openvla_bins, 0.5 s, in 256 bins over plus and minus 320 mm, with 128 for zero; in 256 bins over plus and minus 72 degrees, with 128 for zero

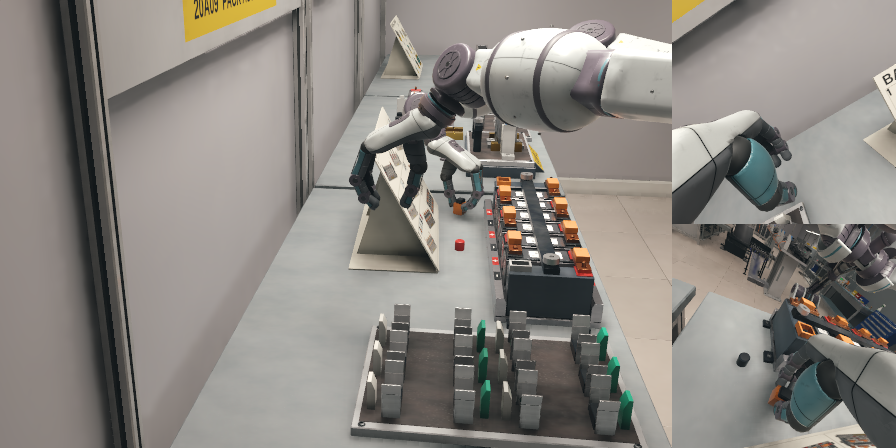R 314 -57 1958, 0 94 35, 82 20 -54, 18, tips 21 38 152, 33 77 154, 9 77 154. L 94 -47 1355, -1 91 40, 99 6 -12, 34, tips 21 -30 153, 34 -85 155, 10 -85 155. Base. Camera 660, 0 -94 -35

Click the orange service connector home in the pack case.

138 92 104 128 108 121 7 128 128 128 128 128 128 128 128 128 128 128 128 128 128 128 73 128 128 128 128 128 128 128 128 128 128 128 128
